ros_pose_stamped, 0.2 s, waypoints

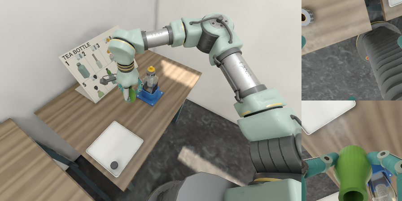R 518 -344 206, 1 0 -100, 36 -93 0, 48, tips 0 -30 146, 28 17 146, -28 16 146. L 431 140 310, 0 0 -100, 0 -100 0, 142, tips 0 82 147, 71 -41 147, -71 -41 147. Base. Camera 288 -21 682, 22 -56 -80, -91 -41 4
right_pose: {position: {x: 0.5185, y: -0.3437, z: 0.2057}, orientation: {x: -0.983, y: -0.184, z: -0.003, w: 0.001}}
right_gripper: {position: 0.0477}
right_thumb: {thumb_x: 0.0000, thumb_y: -0.0303, thumb_z: 0.1460}
right_index: {index_x: 0.0281, index_y: 0.0174, index_z: 0.1461}
right_middle: {middle_x: -0.0278, middle_y: 0.0163, middle_z: 0.1459}
left_pose: {position: {x: 0.4310, y: 0.1400, z: 0.3102}, orientation: {x: -1.000, y: 0.000, z: 0.001, w: 0.000}}
left_gripper: {position: 0.1421}
left_thumb: {thumb_x: 0.0000, thumb_y: 0.0820, thumb_z: 0.1466}
left_index: {index_x: 0.0711, index_y: -0.0410, index_z: 0.1465}
left_middle: {middle_x: -0.0711, middle_y: -0.0411, middle_z: 0.1465}
base: {forward: 0.0000, left: 0.0000, turn_left: 0.000}

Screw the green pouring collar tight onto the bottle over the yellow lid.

right_pose: {position: {x: 0.5109, y: -0.4009, z: 0.2431}, orientation: {x: -0.977, y: -0.214, z: -0.001, w: 0.000}}
right_gripper: {position: 0.0330}
right_thumb: {thumb_x: 0.0000, thumb_y: -0.0046, thumb_z: 0.1345}
right_index: {index_x: -0.0029, index_y: -0.0036, index_z: 0.1291}
right_middle: {middle_x: 0.0024, middle_y: -0.0014, middle_z: 0.1294}
left_pose: {position: {x: 0.4309, y: 0.1397, z: 0.3103}, orientation: {x: -1.000, y: 0.000, z: 0.001, w: 0.000}}
base: {forward: -0.0002, left: 0.0000, turn_left: 0.000}
